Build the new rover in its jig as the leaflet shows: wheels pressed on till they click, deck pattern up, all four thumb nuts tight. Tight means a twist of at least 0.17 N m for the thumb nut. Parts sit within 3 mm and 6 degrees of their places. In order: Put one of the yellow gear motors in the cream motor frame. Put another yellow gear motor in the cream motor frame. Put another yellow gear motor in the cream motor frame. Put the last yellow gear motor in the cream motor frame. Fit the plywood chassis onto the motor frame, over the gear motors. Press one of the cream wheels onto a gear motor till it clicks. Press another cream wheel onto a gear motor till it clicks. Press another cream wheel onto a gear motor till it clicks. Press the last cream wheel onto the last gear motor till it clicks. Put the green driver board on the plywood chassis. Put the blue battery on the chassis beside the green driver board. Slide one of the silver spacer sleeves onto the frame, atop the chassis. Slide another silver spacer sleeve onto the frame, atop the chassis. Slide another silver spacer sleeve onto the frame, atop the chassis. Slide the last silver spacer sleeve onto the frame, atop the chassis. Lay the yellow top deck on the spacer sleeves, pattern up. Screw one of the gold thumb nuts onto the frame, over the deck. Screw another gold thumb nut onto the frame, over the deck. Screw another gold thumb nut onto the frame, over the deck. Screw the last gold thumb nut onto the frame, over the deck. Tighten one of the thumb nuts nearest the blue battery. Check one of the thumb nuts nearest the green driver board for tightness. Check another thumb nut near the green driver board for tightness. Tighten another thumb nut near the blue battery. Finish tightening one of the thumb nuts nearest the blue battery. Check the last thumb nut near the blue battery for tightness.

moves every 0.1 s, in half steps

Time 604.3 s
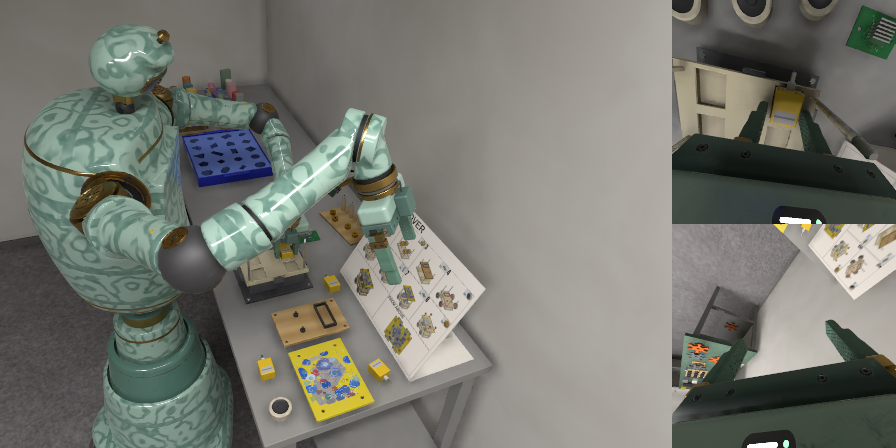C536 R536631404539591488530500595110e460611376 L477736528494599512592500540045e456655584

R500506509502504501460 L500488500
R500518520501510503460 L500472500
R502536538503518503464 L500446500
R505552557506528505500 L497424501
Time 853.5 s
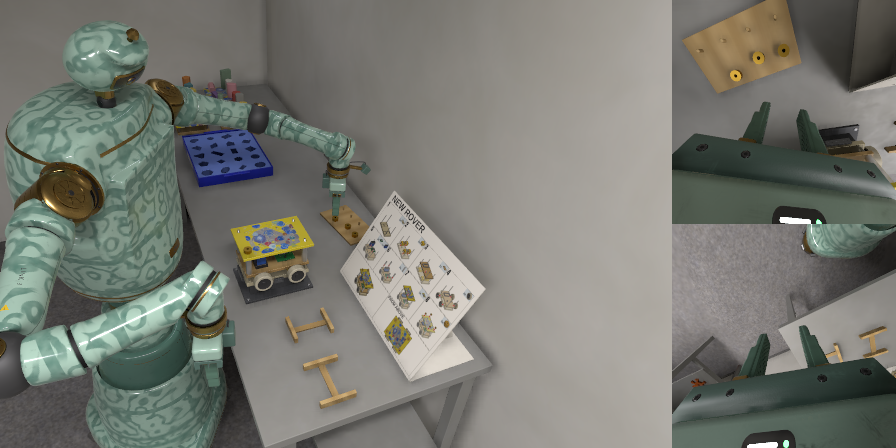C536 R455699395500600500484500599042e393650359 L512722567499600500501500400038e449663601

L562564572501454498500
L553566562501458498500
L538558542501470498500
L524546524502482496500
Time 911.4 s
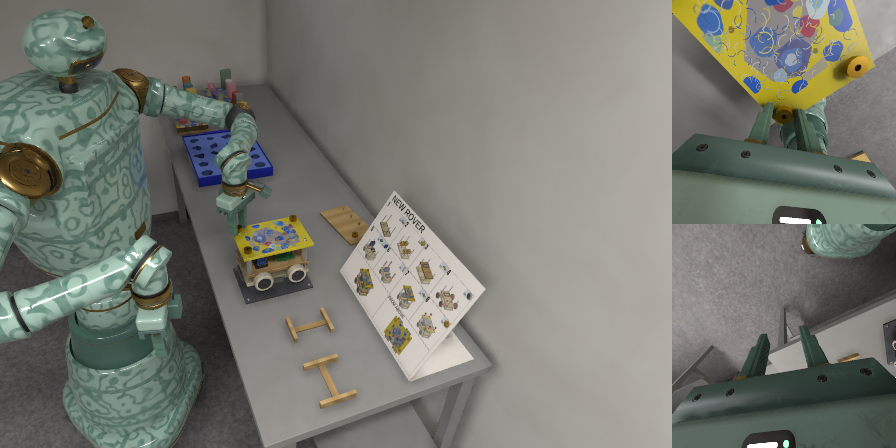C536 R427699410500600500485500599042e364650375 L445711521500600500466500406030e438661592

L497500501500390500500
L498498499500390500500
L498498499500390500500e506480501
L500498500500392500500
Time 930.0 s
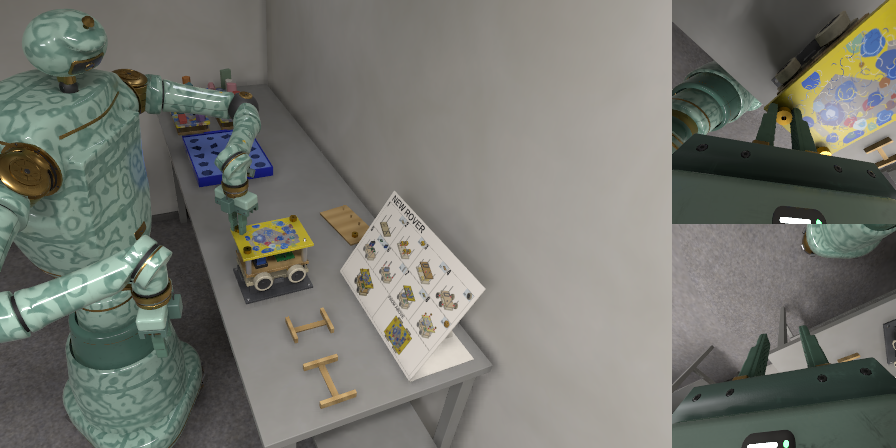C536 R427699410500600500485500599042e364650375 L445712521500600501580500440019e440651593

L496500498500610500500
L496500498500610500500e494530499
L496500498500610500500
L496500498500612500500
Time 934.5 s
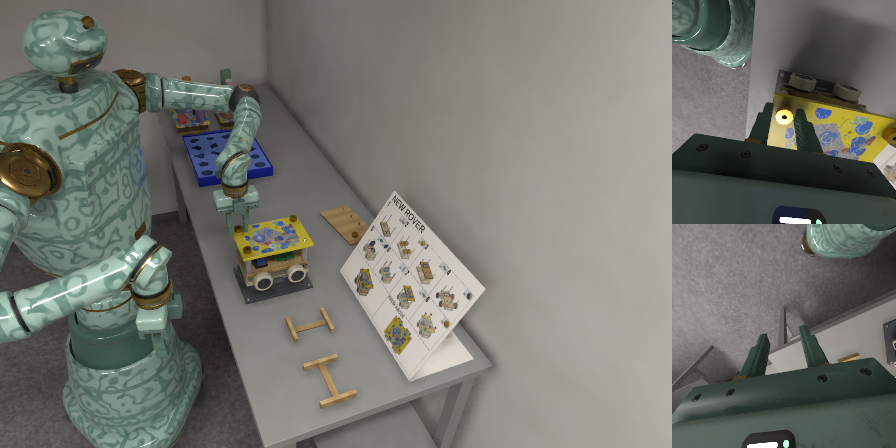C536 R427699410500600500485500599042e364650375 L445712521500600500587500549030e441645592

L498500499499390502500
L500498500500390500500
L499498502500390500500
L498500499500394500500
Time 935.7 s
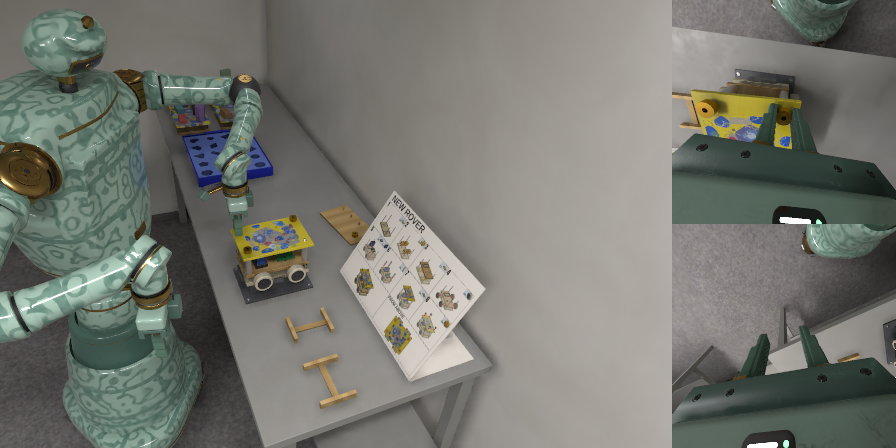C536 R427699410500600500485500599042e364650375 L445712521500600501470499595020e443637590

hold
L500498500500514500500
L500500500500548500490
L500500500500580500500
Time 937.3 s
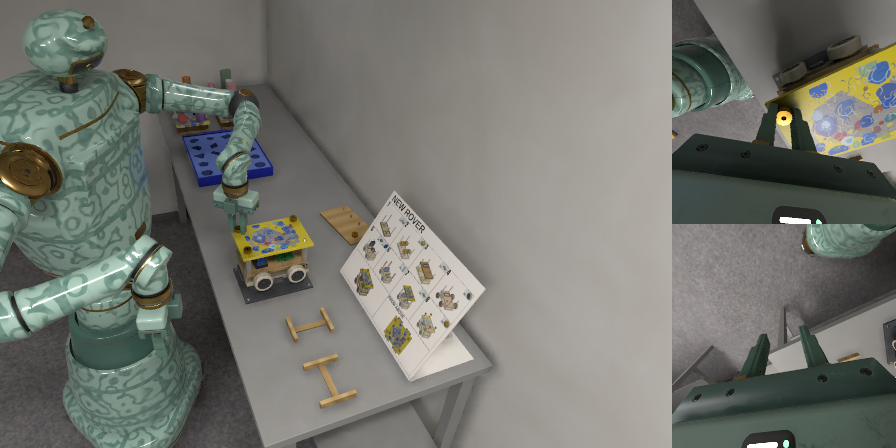C536 R427699410500600500485500599042e364650375 L445712521500600501596500471019e440650593

L496500498500536500500
L496500498500548500500e496516498
L496500498500576500500
L496500498500590500500
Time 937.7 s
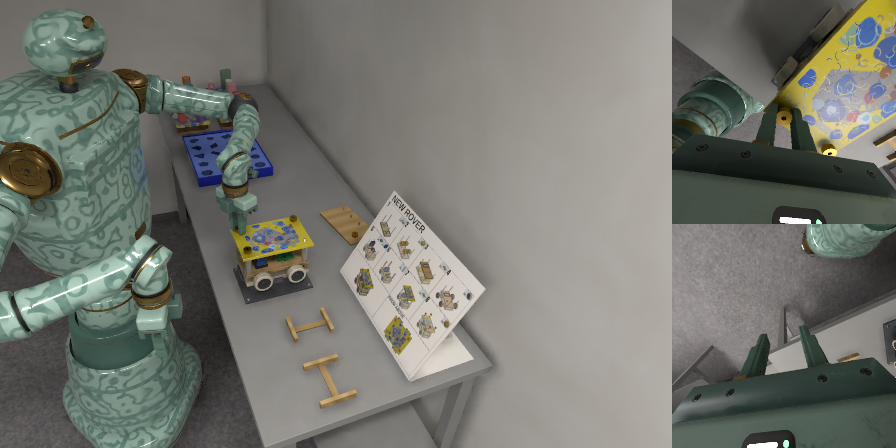C536 R427699410500600500485500599042e364650375 L446712521500600500574500433019e440652593

L496500498500572500500
L496500500500548500500
L496500500500538500500
L496500500500538500500
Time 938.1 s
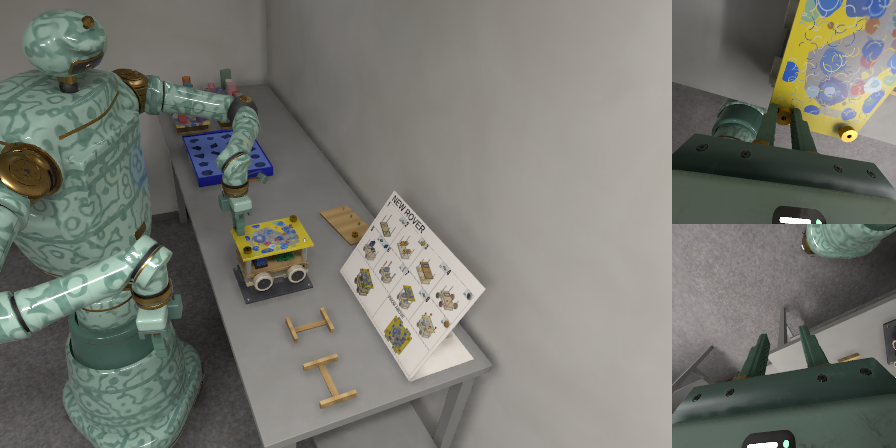C536 R427699410500600500485500599042e364650375 L446712521500600500548500412019e439655593

L498498499500498500500
hold
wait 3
L497498501
L496496500500504500500
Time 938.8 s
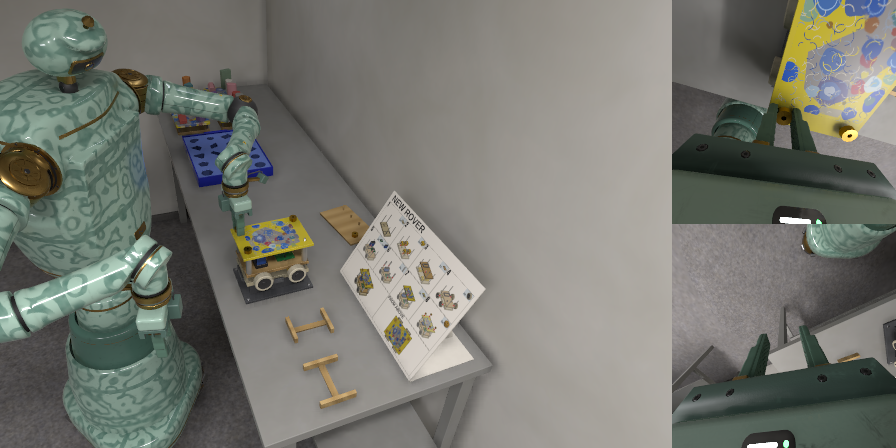C536 R427699410500600500485500599042e364650375 L446712521500600500548500412019e439654593

L496496500500534500500
L496496500500568500500
L496496500500592500500
L496496500500604500500
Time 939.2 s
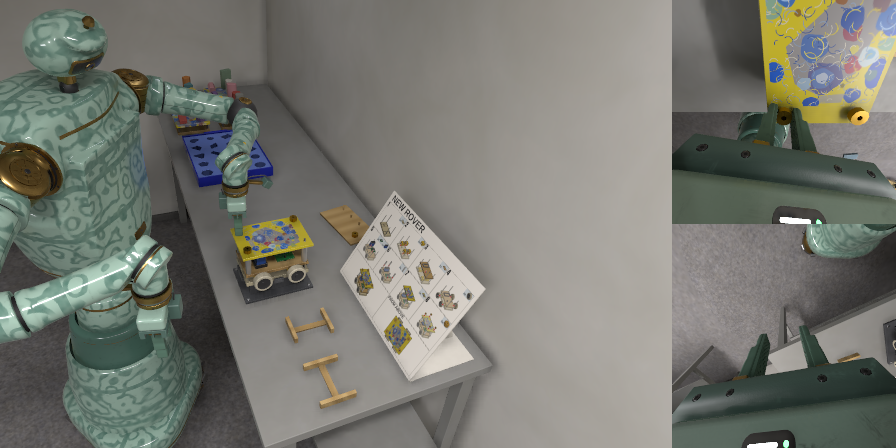C536 R427699410500600500485500599042e364650375 L446712521500600500509500400019e439656593

L496496500500606500500e492526499
L496496500500606500500
L496496500500608500500
L496496500500608500500
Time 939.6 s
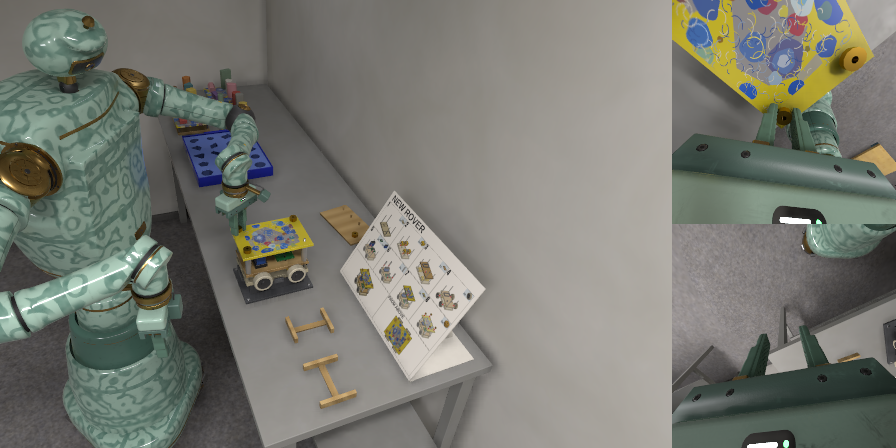C536 R427699410500600500485500599042e364650375 L445712521500600500445500417019e437662593

L496496500500606500500
L497496501500606500500e491526496
L497496501500608500500
L497496501500604500500
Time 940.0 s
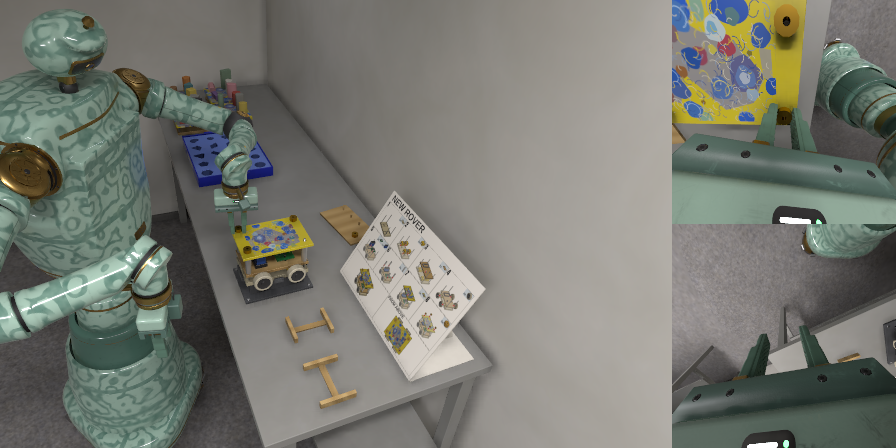C536 R427699410500600500485500599042e364650375 L445712521500600501401500489019e435667592

L497496501500596500500
L497496501500582500500
L497496501500550500500
L499496502500518500500
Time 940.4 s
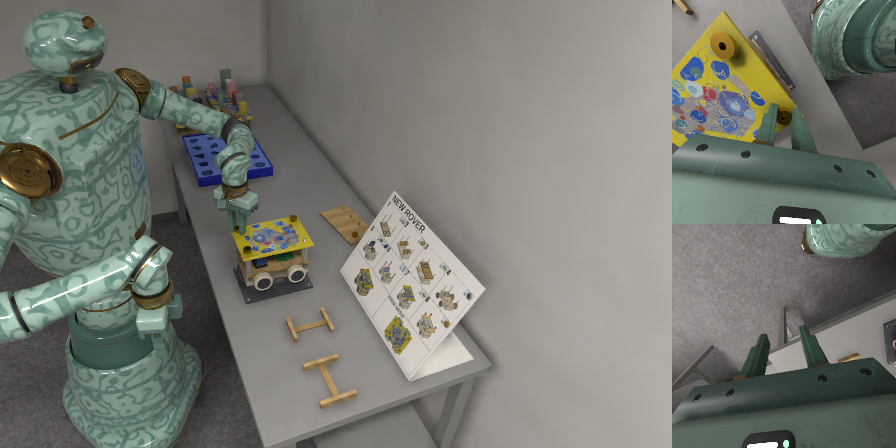C536 R427699410500600500485500599042e364650375 L445712521500600501410500543019e434670591

hold
hold
L499498502500500500500
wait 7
L499500502500500500511
hold
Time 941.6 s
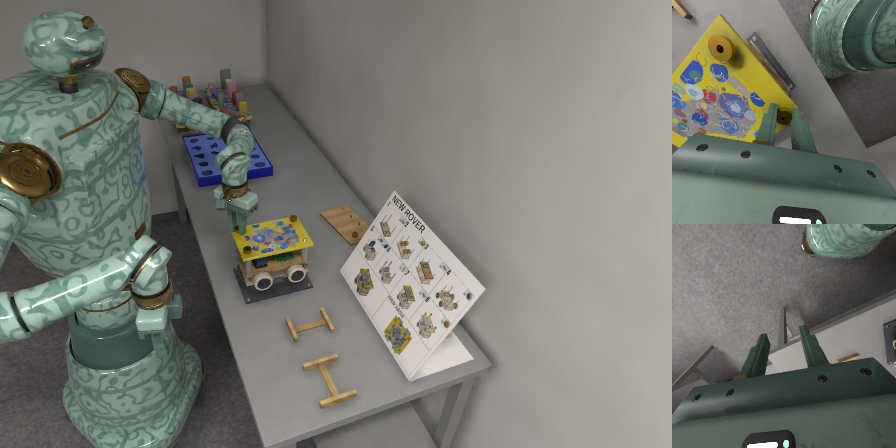C536 R427699410500600500485500599042e364650375 L445712521500600500411500546022e434670591

hold
hold
hold
L498498499500476500500
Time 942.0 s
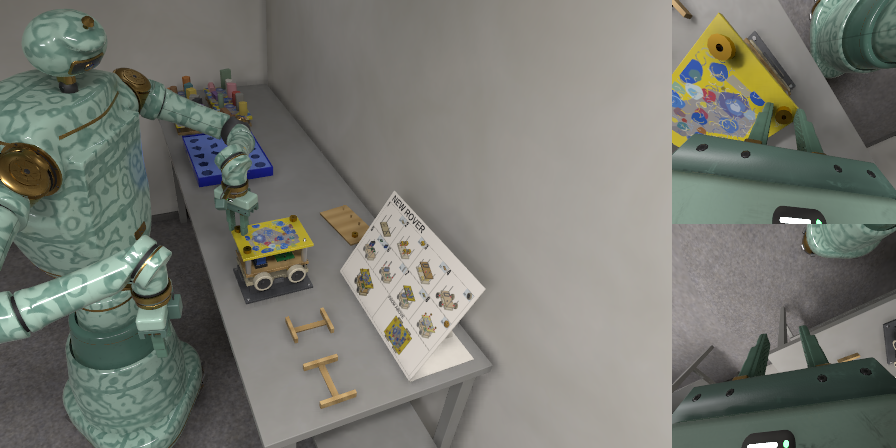C536 R427699410500600500485500599042e364650375 L445712521500600501411500545030e434670591

L498498499500442500500
L500498500500414500500
L500496500500398500500
L498498499499390502500e509478504
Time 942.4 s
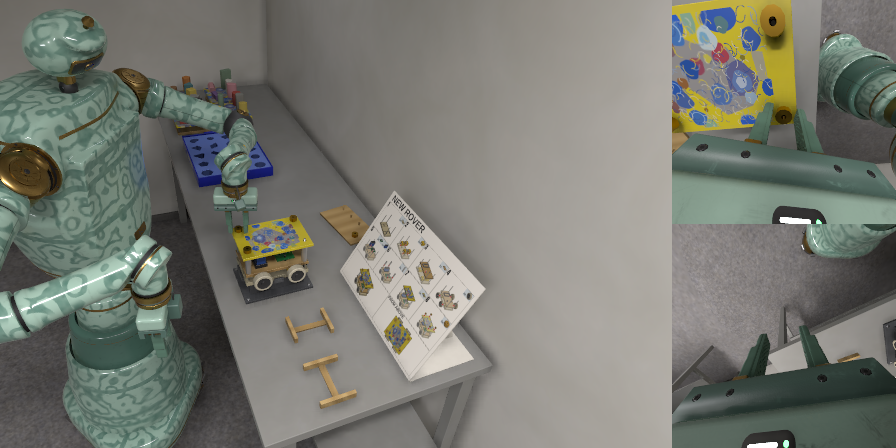C536 R427699410500600500485500599042e364650375 L445712521500600501402500481030e436665592

L498498499499390502500
L499500502500388500500
L500498500500388500500
L498498499500388500500
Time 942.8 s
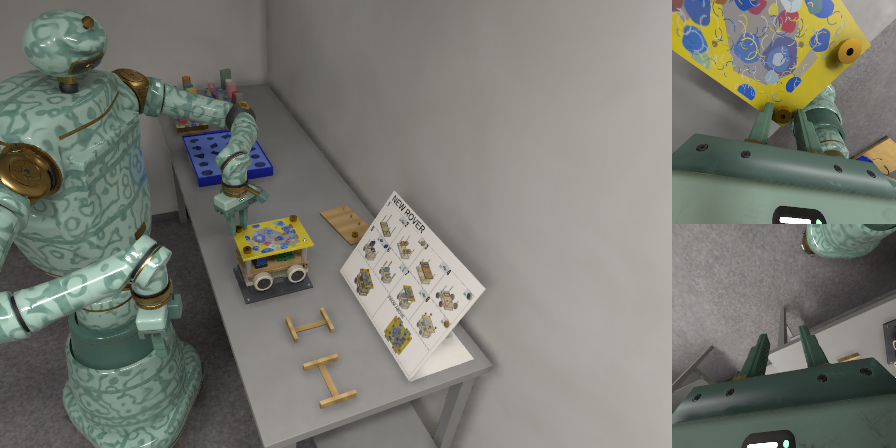C536 R427699410500600500485500599042e364650375 L445712521500600500438500421030e438660593

L500498500500390500500e505480502
L499500502500390500500
L499500502500390500500
L500498500500390500500
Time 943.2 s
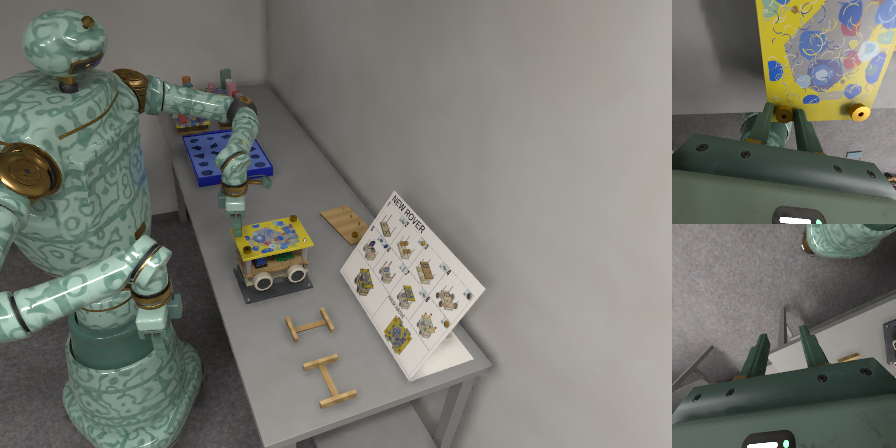C536 R427699410500600500485500599042e364650375 L445712521500600500515500401030e439655593

L498498499500390500500
L498500499500390500500
L498500499499388502500e505482498
L500498500499388502500
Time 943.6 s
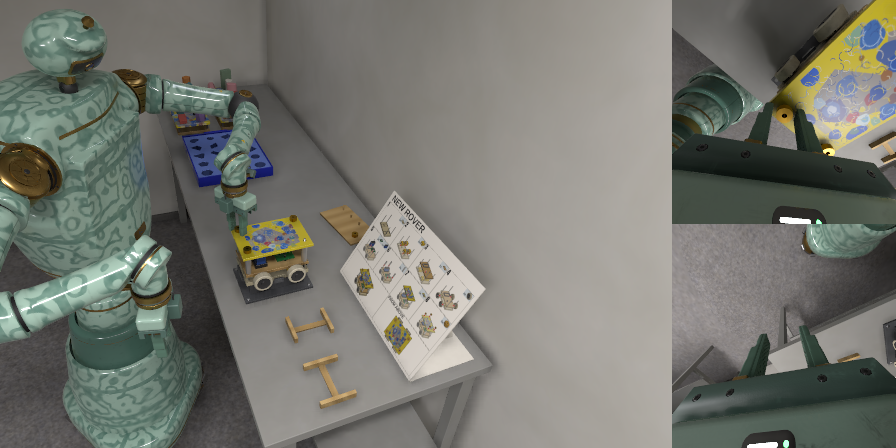C536 R427699410500600500485500599042e364650375 L445712521500600500583500444030e440650593

L499498502500390500500
L499498502500394500500
L498498499500406500500
L500498500499432502500
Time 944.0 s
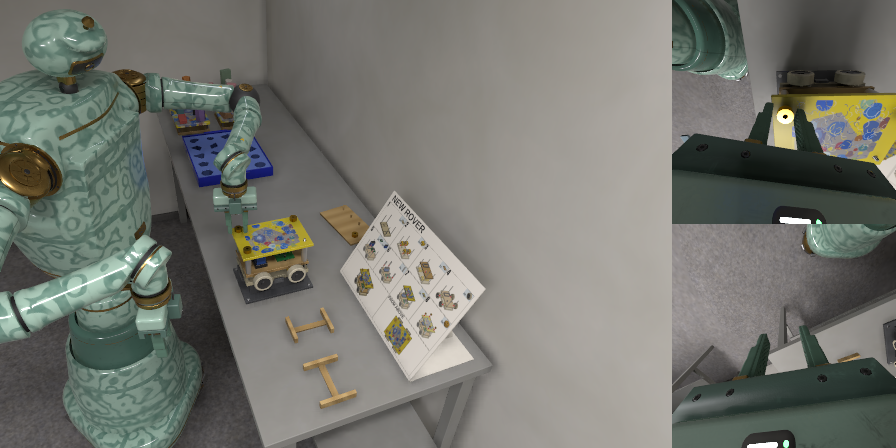C536 R427699410500600500485500599042e364650375 L445712521500600500599499517030e441645592

L500500500499470502500
L499500502
L497500501500500500482
L500498500
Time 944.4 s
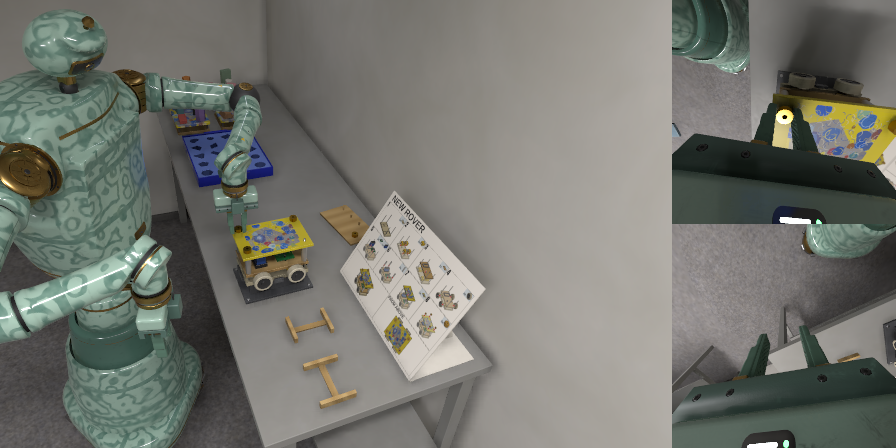C536 R427699410500600500485500599042e364650375 L445712521500600500595500531020e441644592

hold
hold
hold
L498498499500522500500e498510499
L498498499500554500490
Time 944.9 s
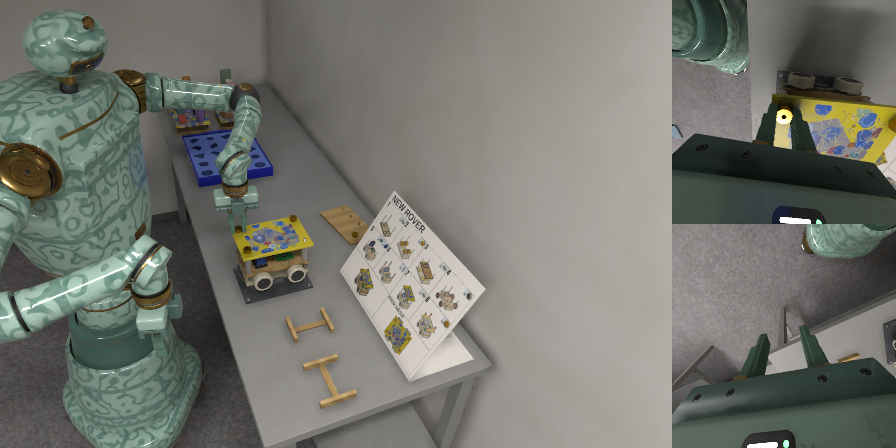C536 R427699410500600500485500599042e364650375 L445712521500600500597500525020e441645592

L498498499500580500500
L498498499500596500500
L498498499501602498500
L498498499501604498500
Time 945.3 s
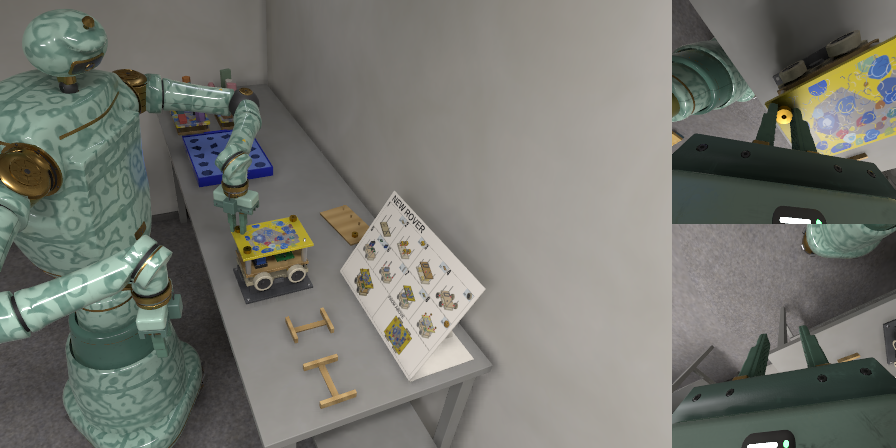C536 R427699410500600500485500599042e364650375 L445712521500600500595501470019e441649593

L498498499500604500500
L498498499500606500500e493528501
L498498499498606499500
L498498499498604499500
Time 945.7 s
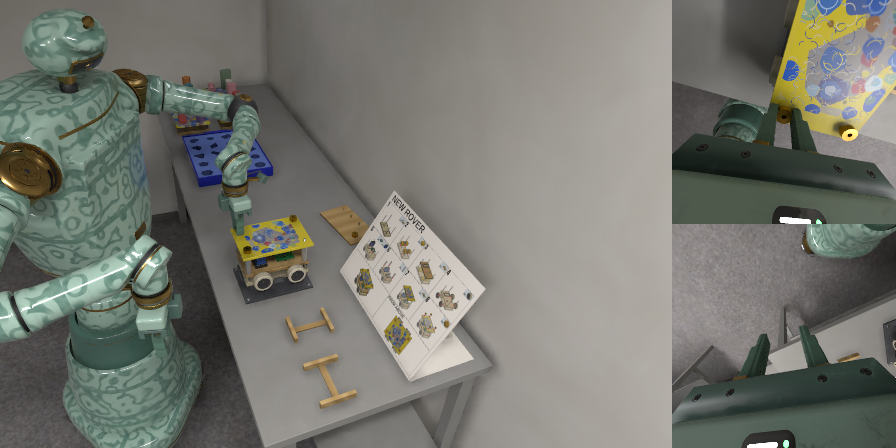C536 R427699410500600500485500599042e364650375 L445712521500600501539501408019e439654593

L498498499500602500500
L498498499500604500500
L498500499498602499500
L498498499498604499500
